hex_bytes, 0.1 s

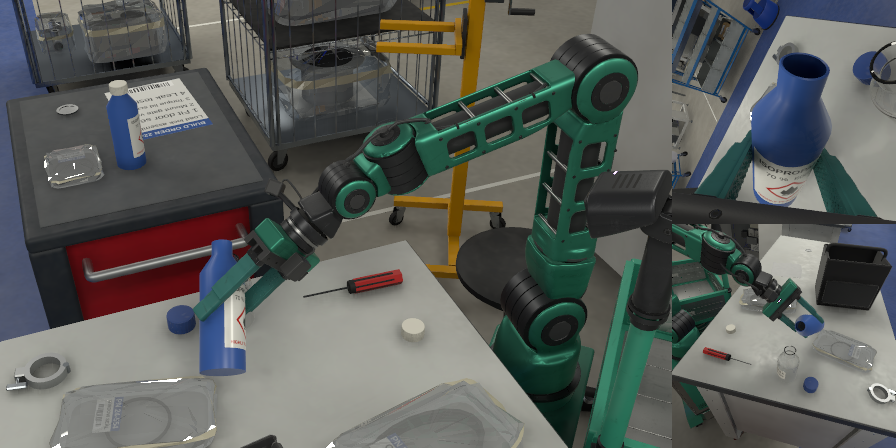R -183 816 897, -72 61 -33, 39 75 54, 64. Camera 1951, 0 59 81, 100 0 0

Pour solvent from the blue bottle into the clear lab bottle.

8028137FF8207D983D93F
